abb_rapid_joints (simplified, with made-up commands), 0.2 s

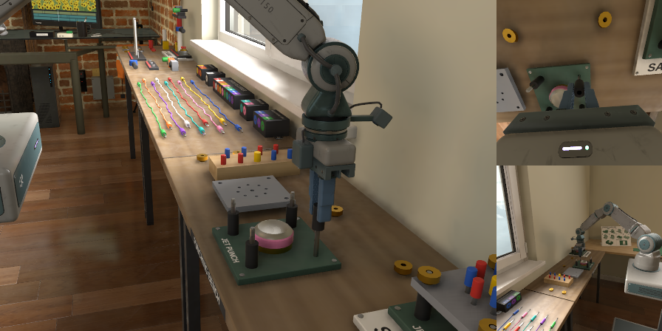R joints 32 53 14 79 -16 49 -15, 623 -241 93, 1 -1 -100, 3 -100 1, 18. Torso joints 528. Base. Camera 327 -883 428, 25 90 -35, 96 -26 2
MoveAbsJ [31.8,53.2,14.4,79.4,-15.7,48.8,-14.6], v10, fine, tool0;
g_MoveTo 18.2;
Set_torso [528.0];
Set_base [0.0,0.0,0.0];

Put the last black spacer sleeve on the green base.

MoveAbsJ [31.3,55.8,13.6,79.4,-16.2,46.1,-14.2], v150, fine, tool0;
g_MoveTo 0.0;
